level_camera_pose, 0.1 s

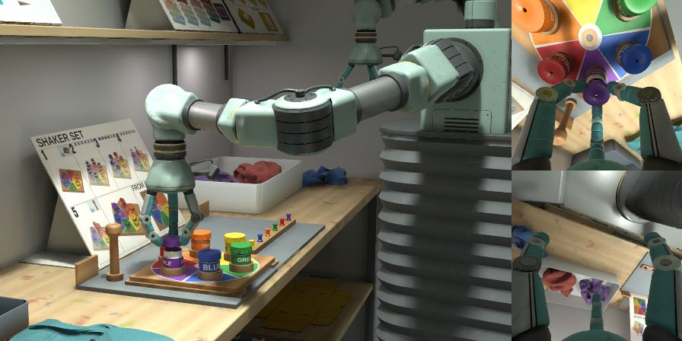R 302 141 2092, 0 100 0, -50 0 -87, 142, tips 0 -82 147, 71 41 147, -71 41 147. L -156 352 1362, 1 100 -1, 89 -1 -46, 36, tips 0 25 146, 23 -13 146, -23 -13 146. Base. Camera 447, 0 16 99, 100 0 0
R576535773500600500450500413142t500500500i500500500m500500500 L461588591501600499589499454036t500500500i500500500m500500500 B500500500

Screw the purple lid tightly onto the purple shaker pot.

R575535773500600500450500413142 L461588591501600499589499454021t500490496i486507494m515507494
